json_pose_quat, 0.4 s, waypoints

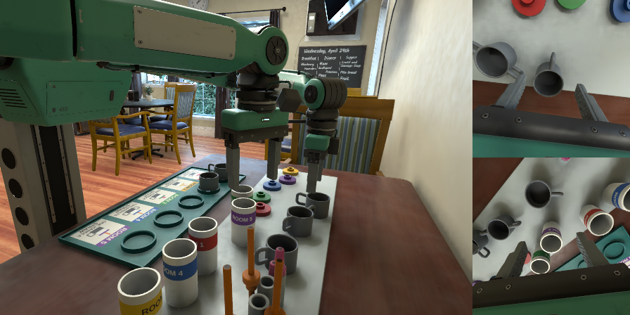R 655 -113 158, 0 1 -100, -54 -84 -1, 77. L 744 97 89, -1 0 -100, 5 100 0, 77. Base. Camera 791 -539 326, -36 89 -28, 93 38 2
{"right": {"position": [0.655, -0.113, 0.158], "rotation": [0.005, -0.959, 0.283, 0.001], "gripper": 0.077}, "left": {"position": [0.744, 0.097, 0.089], "rotation": [0.003, -0.027, -1.000, 0.000], "gripper": 0.077}, "base": [0.000, 0.000, 0.000]}

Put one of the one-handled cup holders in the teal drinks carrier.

{"right": {"position": [0.655, -0.112, 0.158], "rotation": [0.004, -0.959, 0.283, 0.001]}, "left": {"position": [0.757, 0.091, 0.079], "rotation": [-0.001, -0.027, -1.000, -0.001]}, "base": [0.000, -0.001, 0.000]}
